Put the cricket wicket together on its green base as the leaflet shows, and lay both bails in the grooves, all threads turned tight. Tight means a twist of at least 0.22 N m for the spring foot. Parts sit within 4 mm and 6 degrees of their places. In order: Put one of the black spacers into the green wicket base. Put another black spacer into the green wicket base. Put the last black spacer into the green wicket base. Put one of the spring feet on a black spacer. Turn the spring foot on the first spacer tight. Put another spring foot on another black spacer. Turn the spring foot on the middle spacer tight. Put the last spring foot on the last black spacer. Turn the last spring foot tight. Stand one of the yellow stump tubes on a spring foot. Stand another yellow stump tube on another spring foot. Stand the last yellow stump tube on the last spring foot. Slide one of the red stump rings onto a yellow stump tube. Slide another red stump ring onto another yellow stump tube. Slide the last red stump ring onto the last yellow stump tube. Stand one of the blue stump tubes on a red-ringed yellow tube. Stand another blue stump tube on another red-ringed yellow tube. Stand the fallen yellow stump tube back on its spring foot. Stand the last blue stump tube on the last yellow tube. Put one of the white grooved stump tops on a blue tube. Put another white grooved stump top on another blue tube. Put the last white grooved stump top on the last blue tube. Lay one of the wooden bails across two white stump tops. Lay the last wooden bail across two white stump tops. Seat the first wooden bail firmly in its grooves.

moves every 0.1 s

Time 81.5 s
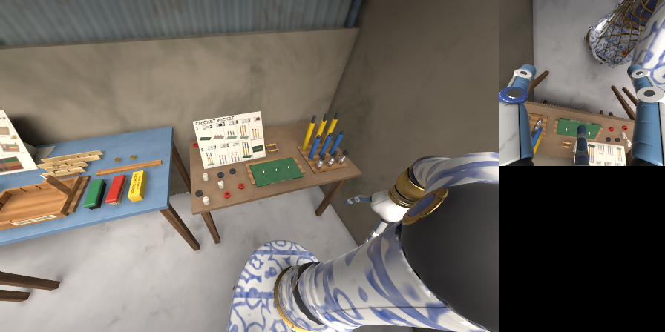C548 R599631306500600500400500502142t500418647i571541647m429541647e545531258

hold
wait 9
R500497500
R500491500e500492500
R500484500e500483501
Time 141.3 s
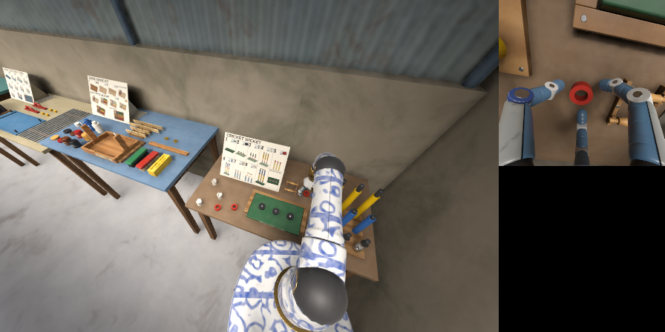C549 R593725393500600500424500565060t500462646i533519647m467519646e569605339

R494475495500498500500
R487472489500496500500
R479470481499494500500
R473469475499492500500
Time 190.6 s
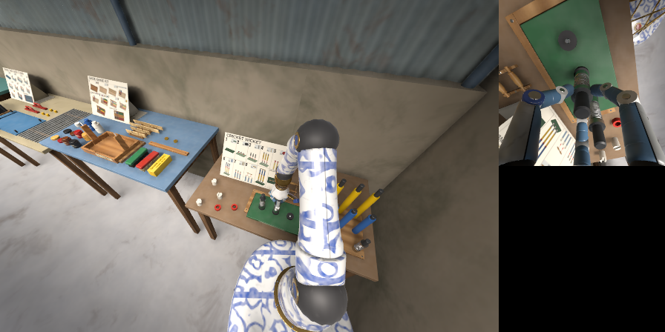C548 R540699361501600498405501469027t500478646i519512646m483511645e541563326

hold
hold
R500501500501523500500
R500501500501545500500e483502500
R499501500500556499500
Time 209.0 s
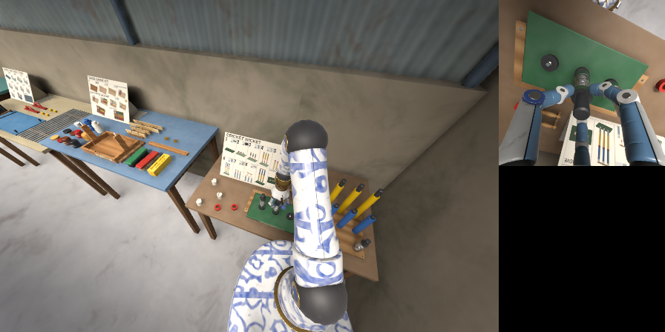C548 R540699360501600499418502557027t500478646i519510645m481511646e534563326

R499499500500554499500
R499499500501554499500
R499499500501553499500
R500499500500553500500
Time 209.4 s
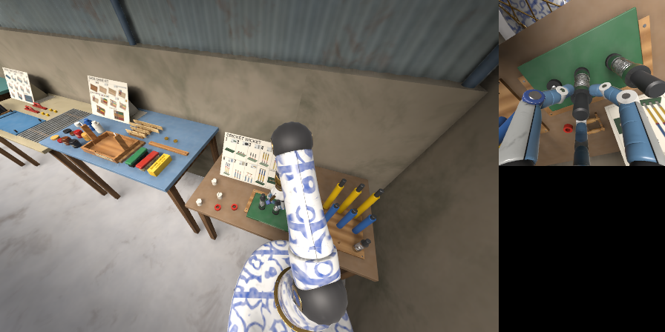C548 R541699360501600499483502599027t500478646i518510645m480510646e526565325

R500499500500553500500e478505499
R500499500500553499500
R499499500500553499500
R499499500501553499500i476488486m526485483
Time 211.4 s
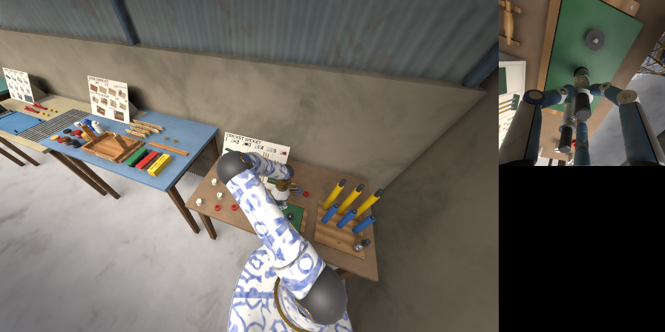C549 R541700360501600498441500419027t500479646i519511646m481511646e493584321

R499499499500512500500
hold
hold
Rt500515493i480491490m520488489
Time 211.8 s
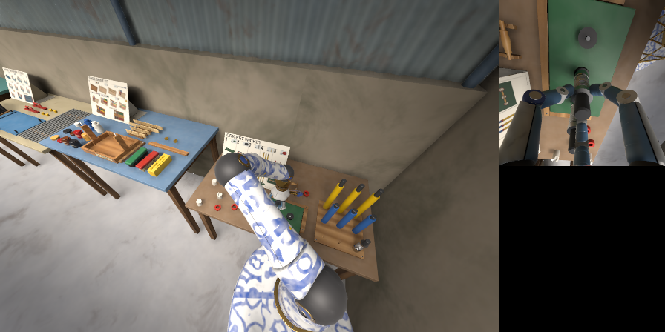C549 R541700360501600499433500426027t500479646i519510646m481511646e492585321

R499499500500497500500t500505498i493497497m507496497
R499499500500492500500t500499500i501500500m499500500
R500499500500484501500t500499500i501500500m499501500
R500499500499468501500t500499500i501501500m498501500
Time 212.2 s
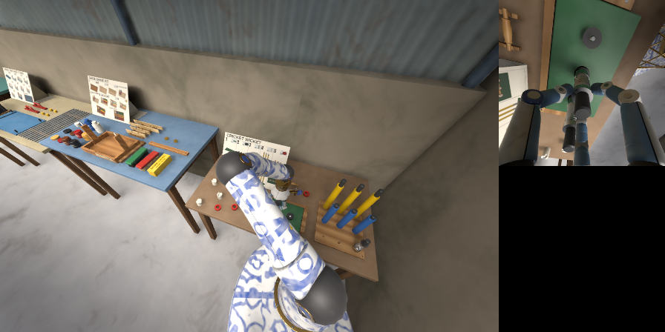C548 R541700360501600499446499416032t500476646i522512646m479511646e493584321

R500500499499452500500t500498500i501500500m498502500e507493501
R500500499500444500500t500495500i503502500m496503500
R500500500500444501500t500495500i504503500m496503500
R500500500500444501500i503502500e511490503
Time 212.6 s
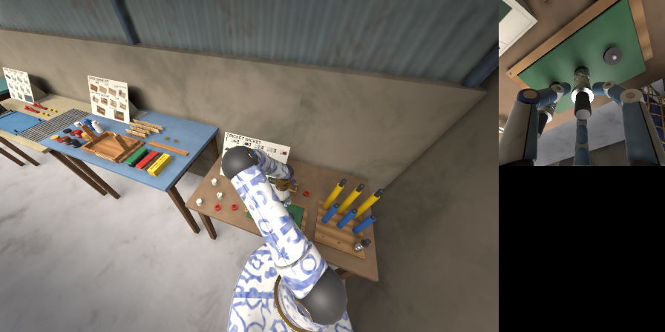C548 R541699360501600498523498403041t500471646i525514646m476514646e497580322

R500499500500444501500
R500499499500443501500
R500500500500443501500m499500500
R500500500500444500500e513491502
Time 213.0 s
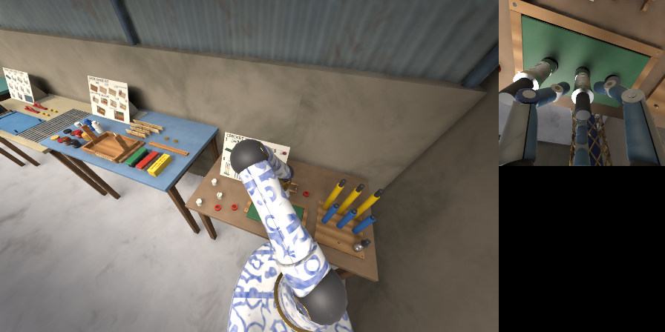C548 R541700360501600498587498451043t500471646i526514646m474515646e503575323

R500499500500444500500
R500499500499444501500
R500500500499443501500i500501500
R500500500500444501500
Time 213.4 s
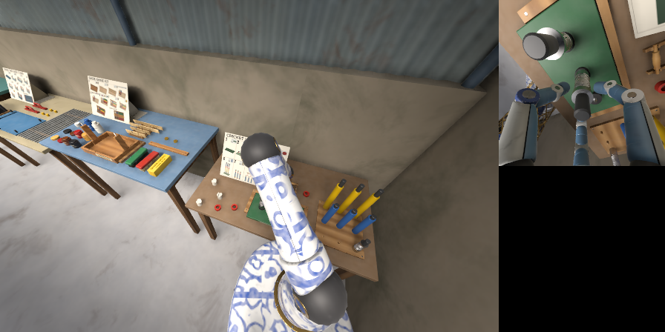C549 R541700360501600498595499531043t500471646i526515646m474514646e510571324

R500499499500444501500
R501499500499444501500e518492501
R500500500499444501500
R500500500500444501500
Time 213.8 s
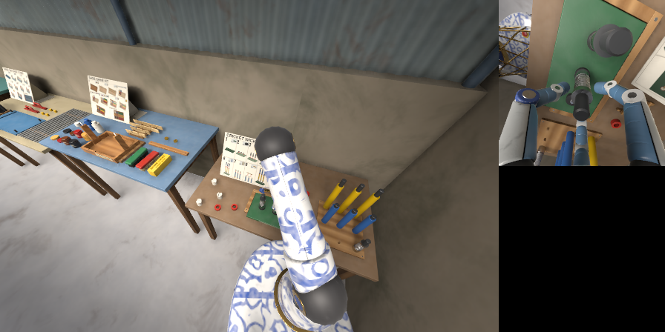C549 R541700360501600498541501591043t500471646i526515646m474514646e518567325

R500499500500444501500
R500499500499444501500
R500500500499444500500
R500500500499444501500
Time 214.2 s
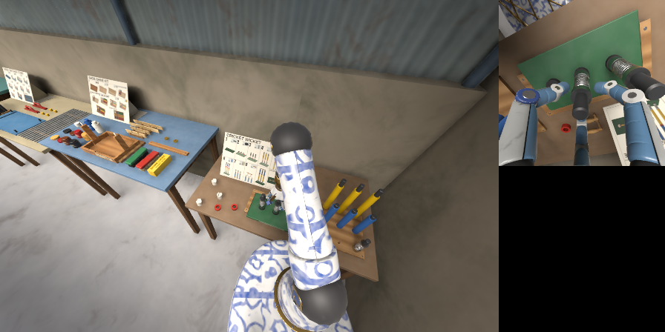C549 R540700360502600498461502592043t500471646i526515646m474514646e527564325

R500500499499444501500e516497501
R501500500500444501500
R500500500500444501500
R500500500499445501500
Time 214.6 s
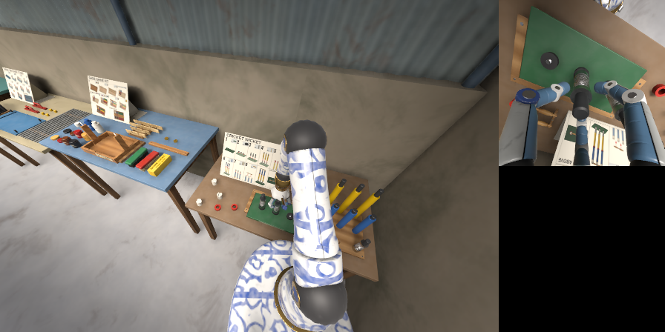C548 R540700360501600499406501533043t500471646i526515646m474514646e535563326

R500500500499445500500
R500499500499444500500
R500499500499444501500
R500500500499444501500
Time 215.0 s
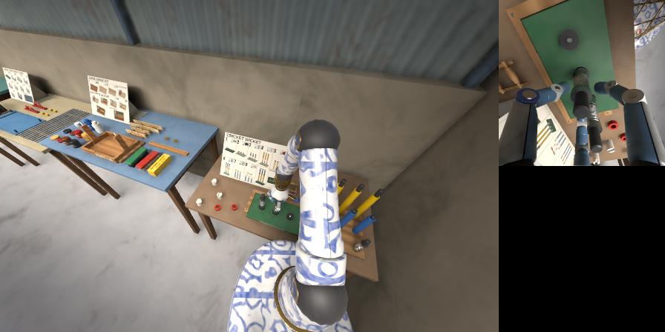C548 R540700360501600498412500453043t500471646i526515646m474514646e542563326

R501500500499444501500e516501500
R500500499499445501500
R500500499499444501500
R500500500499444501500
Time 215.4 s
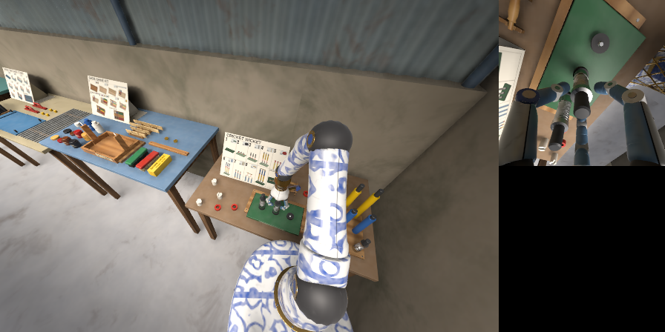C548 R540700360502600498475498403043t500471646i526515646m474515646e549564326

R501500500499448501500
R500500500500467501500
hold
hold
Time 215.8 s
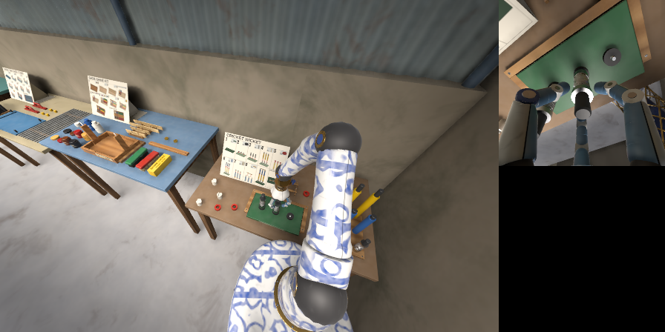C548 R540700360501600498515498401043t500471646i526515646m474515646e555565326

hold
Rt500502500i498498500m502499500
R501500500500501500500t500504500i496497500m504498500
R501500500500502500500
Rt500504500i496498500m504498500
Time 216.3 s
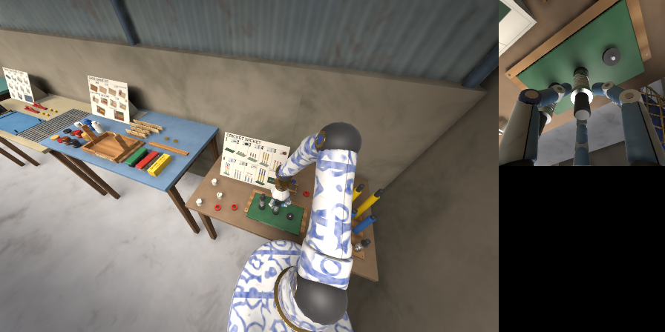C548 R540700360501600498513498401036t500474646i522513646m477513646e555565326

R499499500500501500500t500504500i496498500m504498500
R499499500500505500500t500504500i496498500m504498500
R500500500500523500500t500499500i500499500m504498500
R500500500501542499500t500501500i498499499m501500500
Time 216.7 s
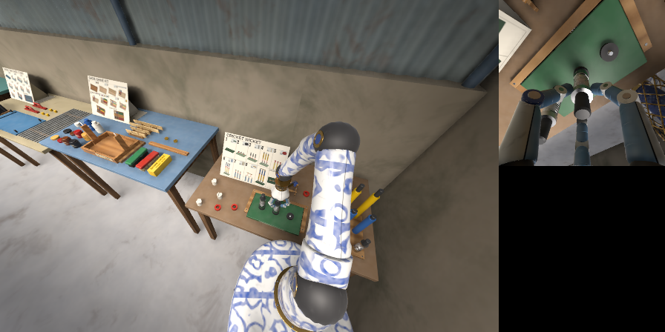C548 R540700360501600498490498401032t500475647i521511647m480512647e554565326

R500500500501551499500t500509496i488494494m510493495
R500499500501552499500t500518492i477488488m521487488
R500500500501552499500t500523488i471485482m526484482
R500499500501553499500t500522489m526485483
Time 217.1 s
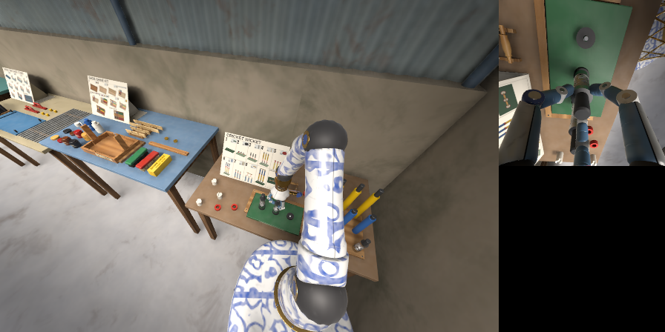C548 R540700360501600499423500436028t500478646i519510646m482511646e546563326

R500499500500553500500i473486483
R500499500500553500500
R500499500501553499500e479499499
R499499499501553499500t500521490
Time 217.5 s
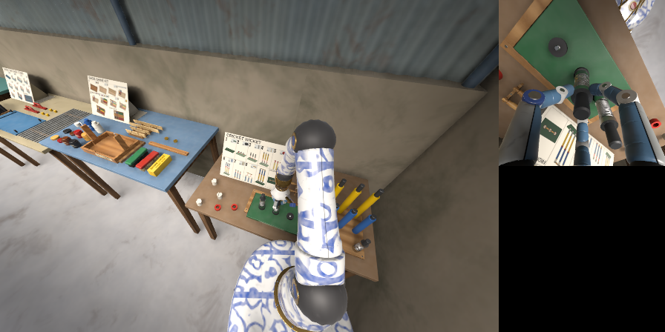C549 R540700360501600499400501509027t500478646i519510646m482511646e540563326

R499499499500553499500
R500499500500552499500
R500499500500553499500
R500499499501553499500
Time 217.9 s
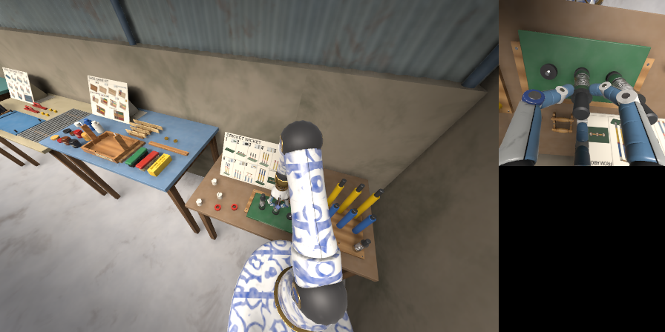C548 R541700360501600498436502576027t500478646i519510646m482511646e533564326

R499499499501552499500
R499499500500552499500e479503499
R499499500500553499500
R499499500501553499500
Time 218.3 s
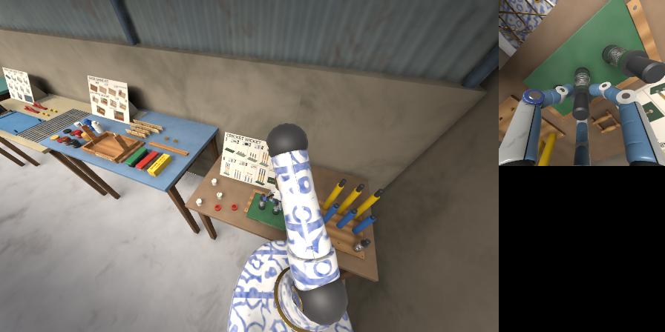C549 R541700360501600498508502600027t500478646i519510645m482511646e525565326

R499499500501553499500
R499499500500552499500e478507498
R499499500500553499500
R499499500501552499500
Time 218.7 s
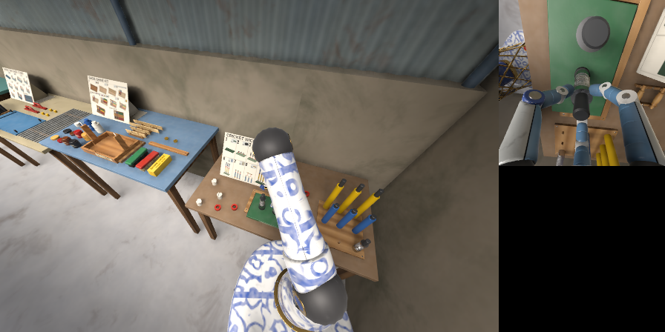C548 R541700360501600498576500565027t500478646i519510645m481512646e517568325

R499499500501553499500e479508497
R499499500500553499500
R500499500500553499500
R500499500500552499500
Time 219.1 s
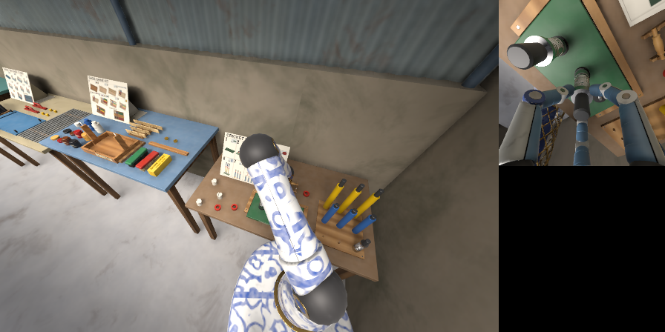C548 R541700360501600498600499493027t500479646i519511646m482512646e509572324

R500499500500552499500e481511497
R500499500500553499500
R500499500501553499500
R500499500501549499500
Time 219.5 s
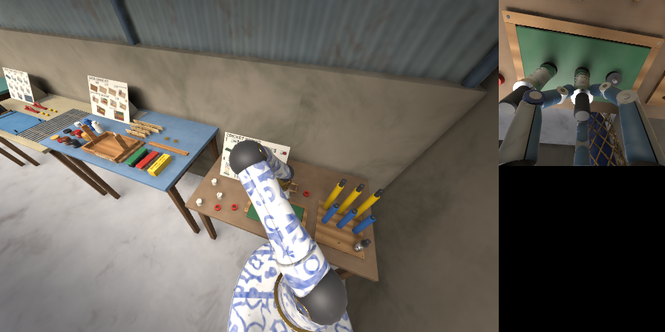C548 R541700360501600499567498426027t500479646i519511646m482512646e502576323

R500499500500532500500
Ri473487484m526483483e494504499
hold
hold
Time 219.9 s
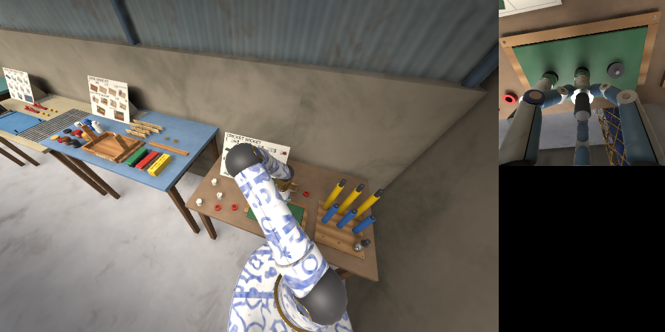C548 R541700360501600499552498414027t500479646i519511646m482512646e499578323

R500499500500518500500
R500499500500534499500
R500499500500526499500
R500499500500510500500
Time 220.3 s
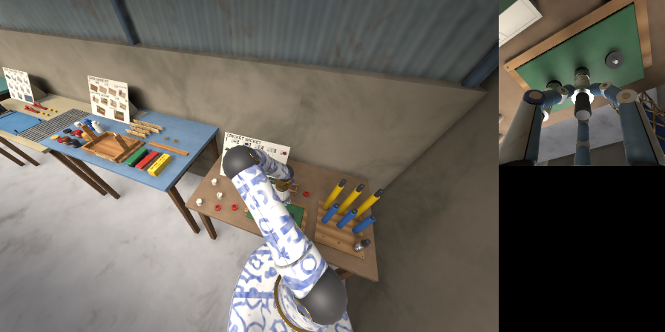C548 R541700360501600499522498402027t500479646i520510646m483513646e498580323

hold
R500499500i471489483m524482483
R500499500500503500500
R500499500500516500500
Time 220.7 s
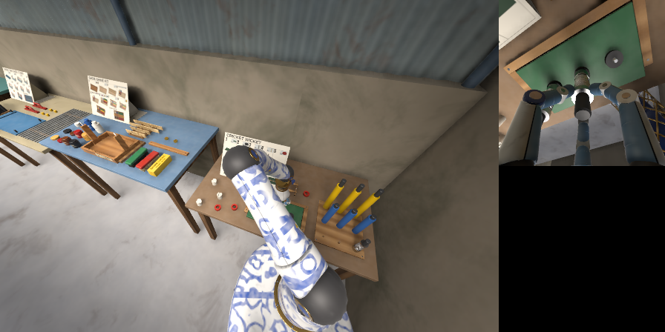C548 R541700360501600499517498402027t500479646i520510646m483513646e497580323

R500499500500528500500
R500499500500523500500i470490483m523481483
hold
Ri468493484m521477484
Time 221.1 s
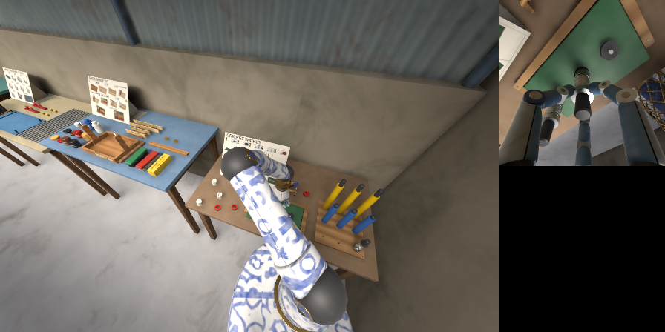C548 R541700360501600499493499400028t500479646i521508646m484515646e496581322

hold
R500499500500502500500i468494483
R500499500500508500500i467494482m520476483e496504499
R500499500500512500500
R500499500500510500500
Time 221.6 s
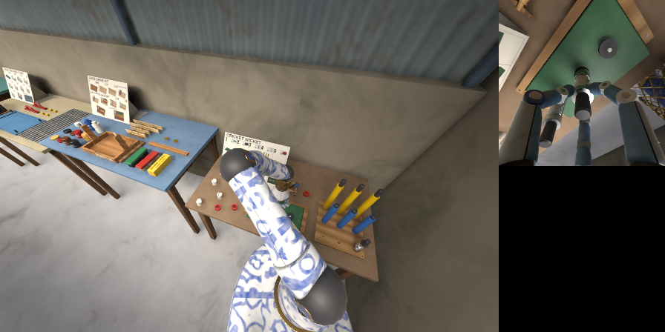C548 R541700360501600499484499401028t500479646i521509646m484515646e495582322

hold
Ri467495483m520474483
hold
R499499500500502500500
R499499500500508500500i468495483m519473483
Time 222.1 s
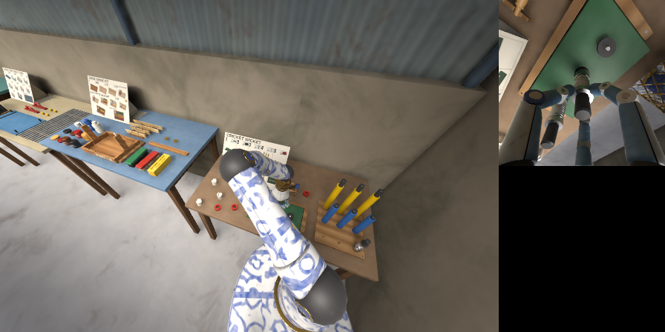C548 R541700360501600499481499402027t500479646i520510646m484515646e495582322

R500499500500513500500
R499499500500510500500
R499499500m518472483
hold
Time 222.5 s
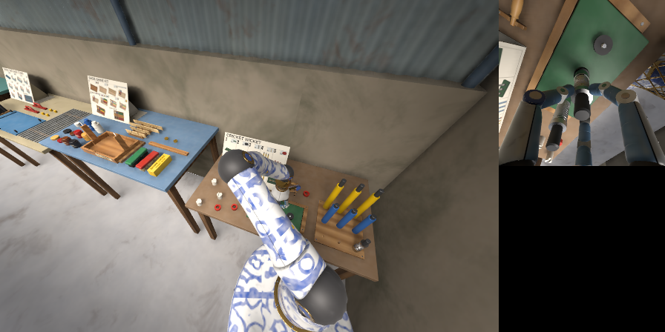C548 R541700360502600499470499405027t500479646i519509646m484516646e494582322

Ri468497483m517470482
Rt500516492i476494488m516478487
Rt500505498i491499497m506493497
R499498500t500499500i501500500m499500500
Rt500499500i501501500m499500500
Rt500499500i500501500m498500500
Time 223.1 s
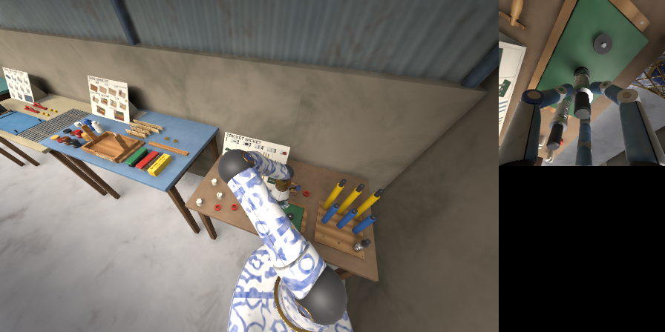C548 R541700360502600499469499405032t500476646i522510647m483517646e494582322

Rt500498500i500502500m498500500
Rt500495500i504504500m493502500
Rt500488500i510508499m488503500
Rt500487500i513509499m485504500
R500499500t500490500i509506500m489502500
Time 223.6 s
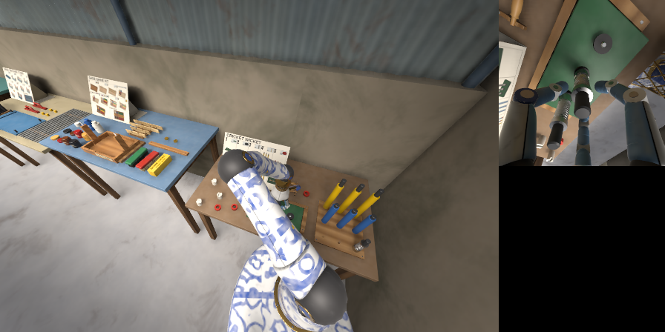C548 R541700360502600499469499405052t500465646i530516646m473519646e494582322

R500491500500500501500m493501500
R500481500501500502500
R501470499
R501461499501498500500e498477483
